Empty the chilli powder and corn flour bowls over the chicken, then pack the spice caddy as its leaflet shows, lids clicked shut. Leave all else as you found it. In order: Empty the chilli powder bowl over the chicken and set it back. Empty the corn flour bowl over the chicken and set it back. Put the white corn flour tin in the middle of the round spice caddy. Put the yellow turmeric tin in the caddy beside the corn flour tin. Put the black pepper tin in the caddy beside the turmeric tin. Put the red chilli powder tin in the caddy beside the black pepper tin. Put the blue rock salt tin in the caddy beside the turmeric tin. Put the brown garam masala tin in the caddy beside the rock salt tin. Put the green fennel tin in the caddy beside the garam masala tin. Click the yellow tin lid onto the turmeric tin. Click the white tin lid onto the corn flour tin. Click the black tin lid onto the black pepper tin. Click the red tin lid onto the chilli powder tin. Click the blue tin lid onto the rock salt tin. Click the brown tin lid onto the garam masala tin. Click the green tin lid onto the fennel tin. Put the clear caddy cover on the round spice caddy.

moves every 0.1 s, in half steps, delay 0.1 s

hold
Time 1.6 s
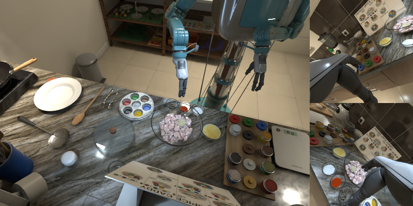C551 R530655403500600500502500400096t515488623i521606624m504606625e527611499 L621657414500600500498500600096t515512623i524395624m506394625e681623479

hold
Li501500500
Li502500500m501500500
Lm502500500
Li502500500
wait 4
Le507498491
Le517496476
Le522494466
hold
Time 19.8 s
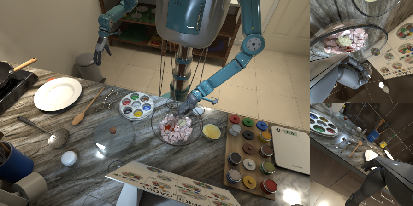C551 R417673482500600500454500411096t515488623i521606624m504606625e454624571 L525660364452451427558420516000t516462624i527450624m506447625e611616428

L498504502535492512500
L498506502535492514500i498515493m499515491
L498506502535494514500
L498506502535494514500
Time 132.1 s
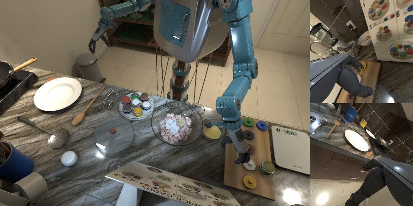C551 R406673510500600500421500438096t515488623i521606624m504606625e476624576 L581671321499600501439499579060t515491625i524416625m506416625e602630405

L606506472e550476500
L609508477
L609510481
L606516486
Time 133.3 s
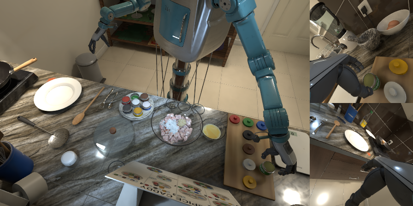C551 R406673510500600500421500438096t515488623i521606624m504606625e476624576 L618678315500600500438500578060t515491625i524416625m506416625e615624407

hold
L500520500
L500538500
L498544500
L498538500
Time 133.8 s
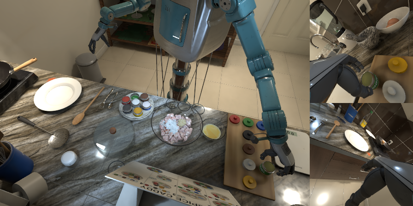C551 R406673510500600500421500438096t515488623i521606624m504606625e476624576 L618683315500600501438500578060t515491625i524416625m506416625e613625406

L500524500
hold
L500500500
Lt500497500i500502500m500503500
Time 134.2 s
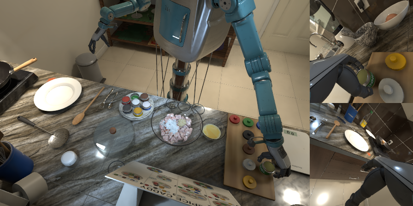C551 R406673510500600500421500438096t515488623i521606624m504606625e476624576 L618687315500600500438500578060t515491625i524416625m506416625e612625406

Lt500491500i500508500m500509500
Lt500488500i500512500m500512500
Lt500497500i500501500m500501500
Lt500493499i500502500m500502499
Lt501487498i499503499m500504498
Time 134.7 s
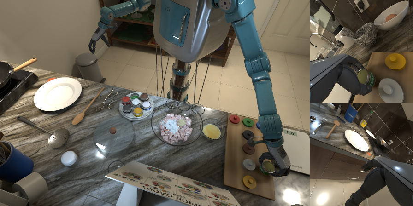C551 R406673510500600500421500438096t515488623i521606624m504606625e476624576 L618687315500600500438500578047t515484625i524422626m506422626e612625406

Lt501485497i499507499m500507498
Lt501485497i499509499m500509498
Lt501485497m500510498
hold
Lm500509498
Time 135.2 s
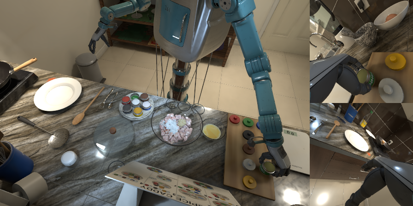C551 R406673510500600500421500438096t515488623i521606624m504606625e476624576 L618687315500600500438500578044t515482624i523423626m506423625e612625406

hold
L500492500
L500482500
L490464499500508500500
L472444499500518500500
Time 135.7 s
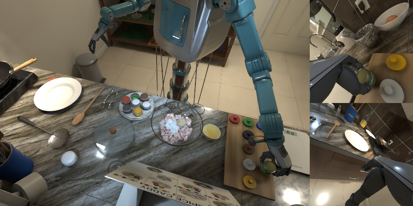C551 R406673510500600500421500438096t515488623i521606624m504606625e476624576 L617683315500600500439500579044t515482624i523423626m506423625e613625406

L446438498500528502500e526484503
L424444497500536502500
L410456497500540500500
L403468501500540500500
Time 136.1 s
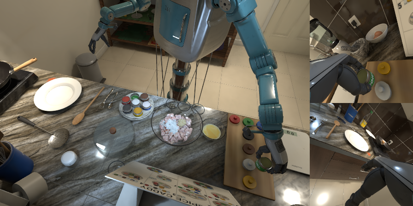C551 R406673510500600500421500438096t515488623i521606624m504606625e476624576 L603672314500600500460500592044t515482624i523424626m506423625e617622407

L405476505500538500500
L406480509500538500500
L408484511502540502500
L412488514502540502500
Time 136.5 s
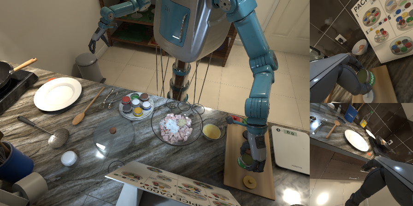C551 R406673510500600500421500438096t515488623i521606624m504606625e476624576 L583668316501600500488500599044t515482624i523424626m506423625e616622404

L413490518500538502500
L417492522500538502500
L418494527500540500500
L418494527500540500500e496490481
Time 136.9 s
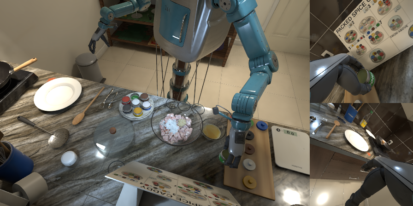C551 R406673510500600500421500438096t515488623i521606624m504606625e476624576 L565666320501600500516500599044t515482624i523424626m506423625e615621401

L420494529502540502500
L426496534502538502500
L427498538500538500500
L427498538500540500500
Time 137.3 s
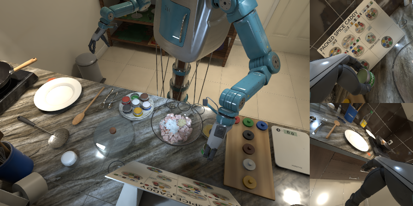C551 R406673510500600500421500438096t515488623i521606624m504606625e476624576 L549665327501600500543500590044t515482624i523424626m506423625e613619398

L429498540500540502500
L431498540500538502500
L433498542502538500500
L432498544502540500500
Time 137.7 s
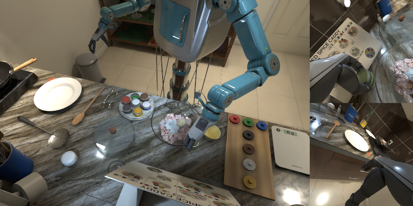C551 R406673510500600500421500438096t515488623i521606624m504606625e476624576 L534665336501600500567500574044t515482624i523424626m506423625e610619394

L434500549500540502500
L438500551500540502500
L439498553502538500500t500485497
L439498553502538500500
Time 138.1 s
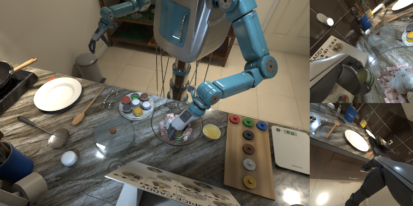C551 R406673510500600500421500438096t515488623i521606624m504606625e476624576 L520665346501600500586500552044t515482624i523424626m506423625e605619391

L441500556500540502500
L443500560500540502500
L444500562502538500500
L444500562502538500500
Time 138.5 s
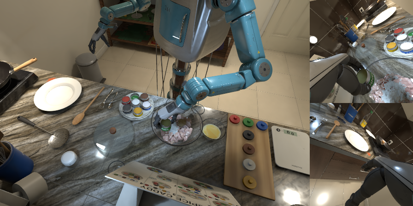C551 R406673510500600500421500438096t515488623i521606624m504606625e476624576 L508665359500600500597500525044t515482624i523424626m506423625e598620388

L446502562500540500500
L448502566500540500500
L448502568502538500500
L448502568502538502500
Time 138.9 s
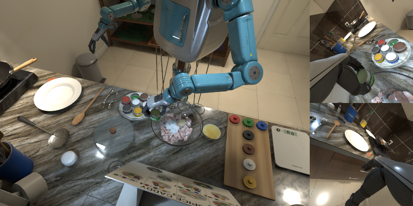C551 R406673510500600500421500438096t515488623i521606624m504606625e476624576 L496665373501600500600499496044t515482624i523424626m506423625e589622387

L447502570500540502500
L449504575500540500500
L451506577500538500500
L450506579502538500500
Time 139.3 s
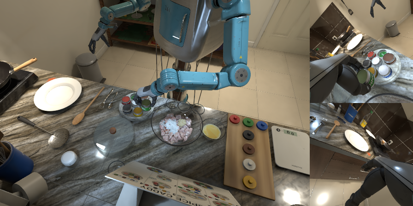C551 R406673510500600500421500438096t515488623i521606624m504606625e476624576 L485666388500600500595500468044t515482624i523424626m506423625e577624388

L452508583502538500500
L452510585500540500500
L452516587500540500500
L451522589500538500500
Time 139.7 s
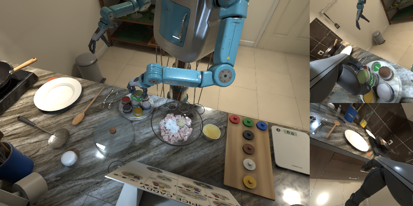C551 R406673510500600500421500438096t515488623i521606624m504606625e476624576 L475669406500600500582500442044t515482624i523424626m506423625e563626391

L460528580500532500500
L473532555500524502500
L484528530502516502500
L495514511
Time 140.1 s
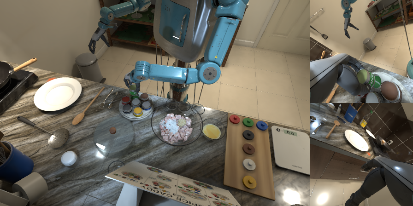C551 R406673510500600500421500438096t515488623i521606624m504606625e476624576 L468675418500600500569500428044t515482624i523424626m506423625e554627397

hold
hold
hold
hold
L502520500
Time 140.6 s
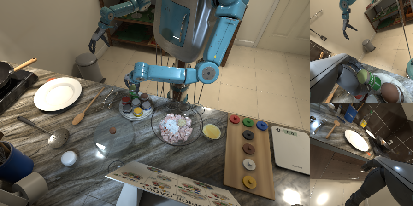C551 R406673510500600500421500438096t515488623i521606624m504606625e476624576 L468675419500600500569500427044t515482624i523424626m506423625e554627397

L504540500
L502546500
L500542500t502484498i500508499
L500538500
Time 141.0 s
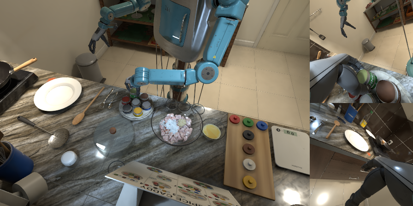C551 R406673510500600500421500438096t515488623i521606624m504606625e476624576 L469684419500600501569501427044t515482624i524424626m506423625e554629399

L502530500
L500518502
L500506502
L500500500
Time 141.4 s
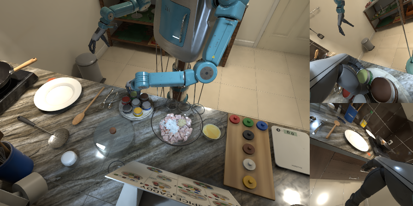C551 R406673510500600500421500438096t515488623i521606624m504606625e476624576 L469688419500600500569501427043t515482625i524424626m507424625e553630400

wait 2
Lt501492499i499504499m500504499
L500498500t499500500i500501500m500501500
Lt500501500i500499500m500499500
Lt500501500i500498500m500498500
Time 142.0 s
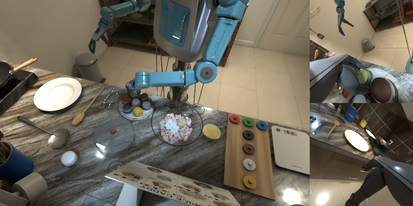C551 R406673510500600500421500438096t515488623i521606624m504606625e476624576 L469688419500600500569500427046t515484625i524423626m507423625e553630400

Lt500501500i500497500m500497500
Lt500502500
hold
Lm500501500
L500488500m500501500
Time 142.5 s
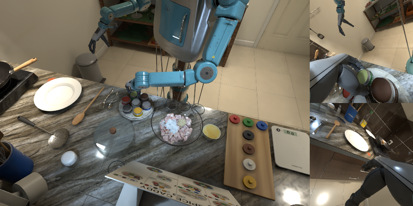C551 R406673510500600500421500438096t515488623i521606624m504606625e476624576 L469688419500600500569501427051t515486625i524421626m507420625e553630400

L500466500
L512448487500492500500t500494500i499506500m500505500
L534442468500478498500t500488500i499512500m500510500
L554452452500466498500t500488500i500513500m500512500
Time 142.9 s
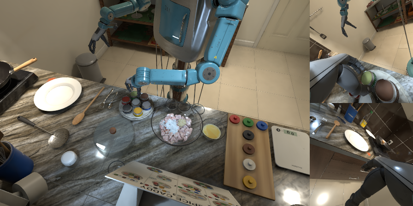C551 R406673510500600500421500438096t515488623i521606624m504606625e476624576 L472679416500600500574500433041t515482625i524426626m507425625e559629396

L563466443500462500500t500498500i500501500m500501500e585502480
L566478439500462500500t501493498i500504499m500504499e588500486
L566484439500462500500t500496500i500503500m500503500
L563488441500462500500t501495499i500505499m500504499
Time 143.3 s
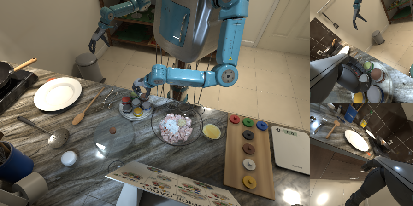C551 R406673510500600500421500438096t515488623i521606624m504606625e476624576 L485673403500600500590500456026t515473624i524433625m507432625e577628393

L561492443500462500500t501492498i499506499m500504499
L561494443500462498500t500500499i500501500m499500500
L559496444500462498500t500496499i500502500m500502500
L559496444500462500500t499504502i501498501m500500501
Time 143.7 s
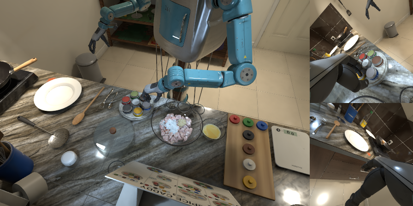C551 R406673510500600500421500438096t515488623i521606624m504606625e476624576 L498671391500600501598500482019t516469623i524436625m506434625e593625392

L557496446500462500500t500499500i500501500m500501500
L556498448500462500500t500503501i500498500
L556498448498462500500e552488518
L556498448498462500500
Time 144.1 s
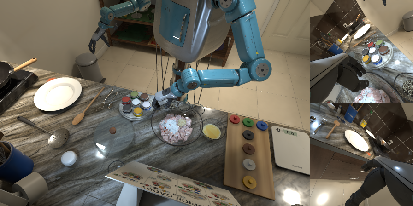C551 R406673510500600500421500438096t515488623i521606624m504606625e476624576 L510670380499600500599501510020t515471624i524435625m506435625e605621394

L556500448500462498500m500499500
L554500448500462498500
L554500450500462500500
L554500450498462500500
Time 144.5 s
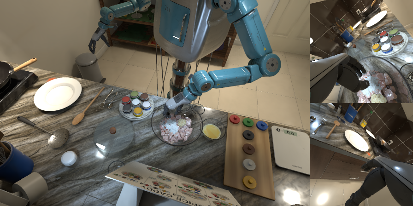C551 R406673510500600500421500438096t515488623i521606624m504606625e476624576 L522670369499600501593500538022t515472624i524435625m506434625e614619398

L554500450498460498500
L554500450500460498500
L554500450500462500500
L554502450500462500500
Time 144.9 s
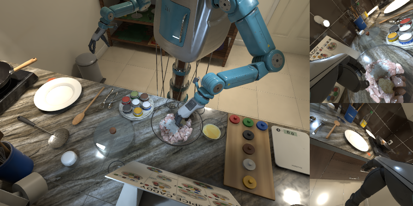C551 R406673510500600500421500438096t515488623i521606624m504606625e476624576 L534670359499600501578500562022t515472624i524435625m506434625e619619403

L554502450498462498500
L554500450498462498500
L554500450500462500500
L554502450500462500500
